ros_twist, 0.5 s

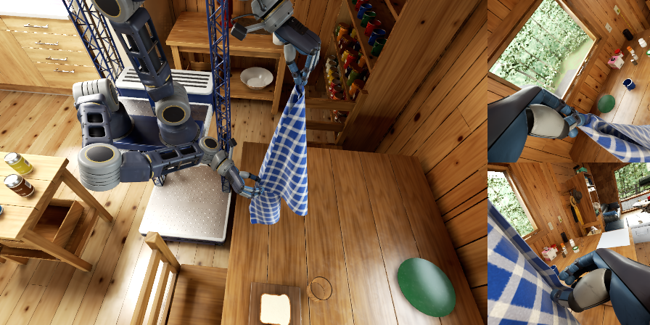R 433 467 399, -6 95 -30, 100 7 0, 17, tips 13 23 104, 17 51 105, 4 54 105, -10 52 102. L 387 524 787, 8 19 -98, -37 -91 -21, 0, tips 22 -37 103, 18 -45 106, 5 -27 98, -10 -39 103. Camera 866 434 1116, -59 -3 -81, -9 100 2

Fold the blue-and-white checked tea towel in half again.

right_twist: {linear: {x: 0.000, y: 0.000, z: 0.000}, angular: {x: 0.00, y: 0.00, z: 0.00}}
right_gripper: {position: 0.001}
right_thumb: {thumb_x: -0.001, thumb_y: 0.011, thumb_z: 0.000}
right_index: {index_x: 0.000, index_y: -0.017, index_z: -0.001}
right_middle: {middle_x: 0.000, middle_y: -0.012, middle_z: 0.000}
right_ring: {ring_x: 0.000, ring_y: -0.015, ring_z: 0.000}
left_twist: {linear: {x: 0.000, y: 0.000, z: 0.000}, angular: {x: 0.00, y: 0.00, z: 0.00}}
left_gripper: {position: 0.000}
left_thumb: {thumb_x: 0.000, thumb_y: 0.000, thumb_z: 0.000}
left_index: {index_x: 0.000, index_y: 0.000, index_z: 0.000}
left_middle: {middle_x: 0.000, middle_y: 0.000, middle_z: 0.000}
left_ring: {ring_x: 0.000, ring_y: 0.000, ring_z: 0.000}
